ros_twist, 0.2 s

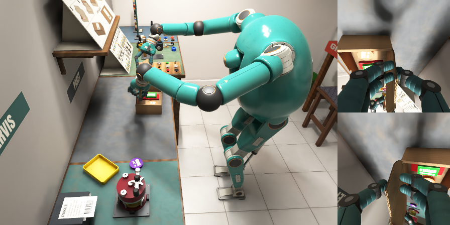R 642 -163 156, 38 50 -78, -92 10 -38, 20, tips 0 -19 145, 12 19 146, -12 18 146. L 629 114 159, 27 -50 -82, 96 13 23, 0, tips 0 8 145, 12 -7 147, -12 -6 146. Base. Camera 448 1083 838, 2 -77 -63, -100 -3 0

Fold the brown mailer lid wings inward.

right_twist: {linear: {x: 0.000, y: 0.000, z: 0.000}, angular: {x: 0.00, y: 0.00, z: 0.00}}
right_gripper: {position: 0.012}
right_thumb: {thumb_x: 0.000, thumb_y: 0.012, thumb_z: 0.000}
right_index: {index_x: 0.000, index_y: -0.006, index_z: 0.000}
right_middle: {middle_x: 0.000, middle_y: -0.012, middle_z: 0.000}
left_twist: {linear: {x: 0.000, y: 0.000, z: 0.000}, angular: {x: 0.00, y: 0.00, z: 0.00}}
left_gripper: {position: 0.000}
left_thumb: {thumb_x: 0.000, thumb_y: 0.000, thumb_z: 0.000}
left_index: {index_x: 0.000, index_y: -0.004, index_z: 0.005}
left_middle: {middle_x: 0.000, middle_y: -0.008, middle_z: 0.005}
cmd_vel: {linear: {x: 0.000, y: 0.000}, angular: {z: 0.00}}
